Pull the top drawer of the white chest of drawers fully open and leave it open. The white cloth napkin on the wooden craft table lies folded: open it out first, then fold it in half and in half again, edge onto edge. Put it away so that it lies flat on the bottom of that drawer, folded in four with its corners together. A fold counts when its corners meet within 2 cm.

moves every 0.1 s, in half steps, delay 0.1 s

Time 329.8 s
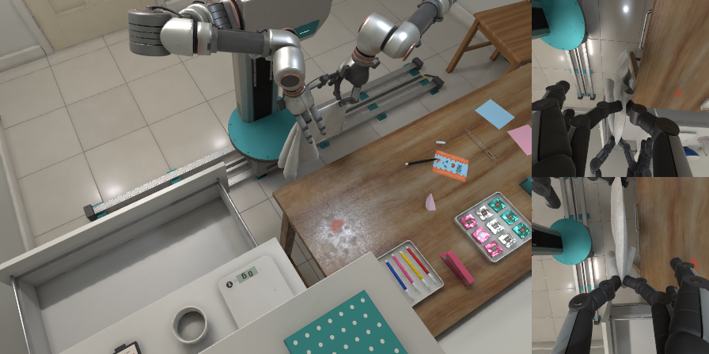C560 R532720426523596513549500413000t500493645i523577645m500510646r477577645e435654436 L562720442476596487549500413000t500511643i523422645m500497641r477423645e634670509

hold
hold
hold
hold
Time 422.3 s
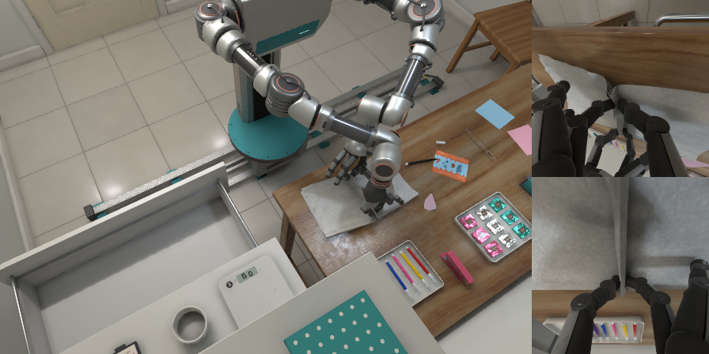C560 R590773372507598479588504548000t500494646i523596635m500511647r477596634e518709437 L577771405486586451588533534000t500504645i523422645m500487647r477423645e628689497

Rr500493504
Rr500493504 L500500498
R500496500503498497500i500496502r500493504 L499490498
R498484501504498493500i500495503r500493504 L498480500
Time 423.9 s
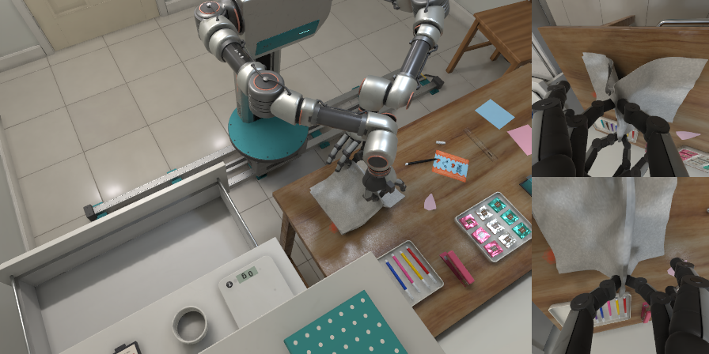C560 R589751375523597493585484550000t500494646i523577645m500511648r477577645e505698428 L574751407487588454588531536000t500504645i523422645m500487647r477423645e627678499

hold
Ri500501500
hold
R500498500 L500500500
R499488504 L497488503502500500500
R497472505504500499500e498478501 L497472505
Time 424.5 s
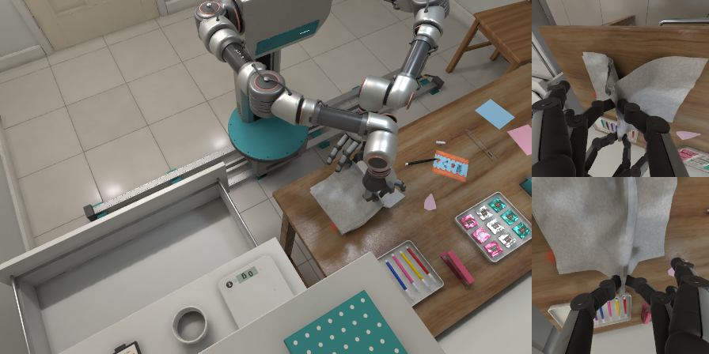C560 R589751375522597494585484550000t500494646i523578645m500511648r477577645e505698428 L574752406487588454588531536000t500504645i523422645m500487647r477423645e627678499

R494456507506498499500 L496456509504500501500
R495444511506498499500 L493444511505500503500
R495440513508500500500 L493438511505500503500
R493436511510500500500 L493436511506500501500
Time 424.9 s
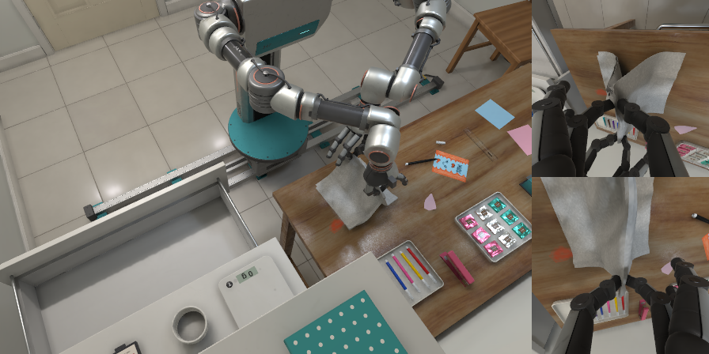C560 R588743377523597498584481550000t500494646i523578645m500511648r477577645e505693428 L573743408486589457588531537000t500504645i523422645m500487647r477423645e627674501

R493438511508500500500 L493440513506500501500
R493444511508500500500m500469483 L493444511506500501500e491470510
R494452509508500500500 L496450509506500501500
R496458507506500499500 L496458507
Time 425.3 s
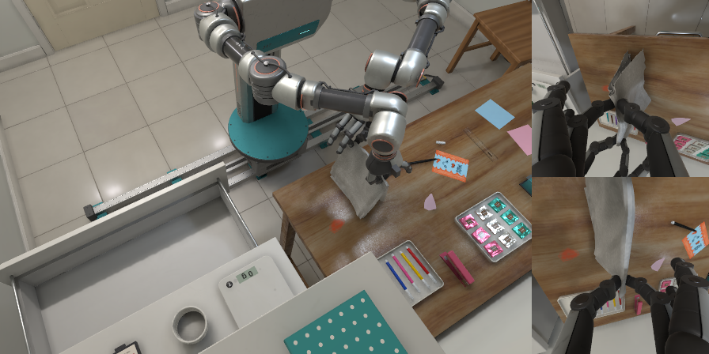C560 R586729379523597504584478549000t500494646i523578645m500511648r477577645e507687431 L572730411485591461587531538000t500504645i523422645m500487647r477423645e626668503

R497468505 L497470505501500502500
R497478505502500500500 L497478503502500500500
R497488503 L500486502502500500500
hold
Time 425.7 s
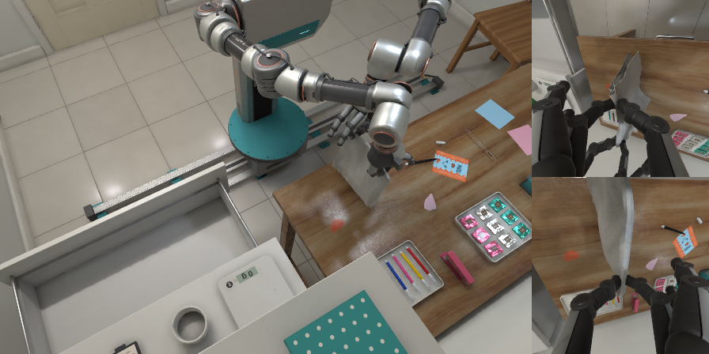C560 R585722381523597507584476548000t500494646i523578645m500511648r477577645e509683433 L571722412484591462587531539000t500504645i523422645m500487647r477423645e625665504

L500500500
hold
hold
hold
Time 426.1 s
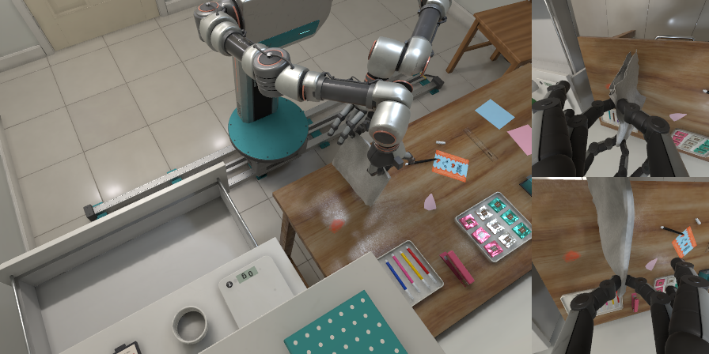C560 R585722381523597507584476548000t500494646i523578645m500511648r477577645e510683433 L571721412484591463587531539000t500504645i523422645m500487647r477423645e625664504

hold
hold
hold
hold
